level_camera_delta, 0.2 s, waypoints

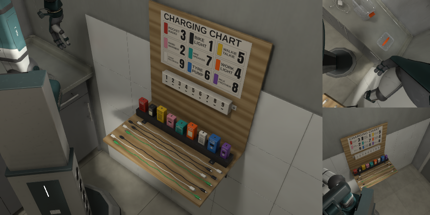R -445 776 1286, 46 81 -35, -59 58 56, 60, tips 15 9 124, 21 84 125, 4 84 125. Base. Camera 1989, 0 67 74, 100 0 0

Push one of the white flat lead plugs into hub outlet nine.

R579554489503521498499t500500500i500500500m500500500 B500500500
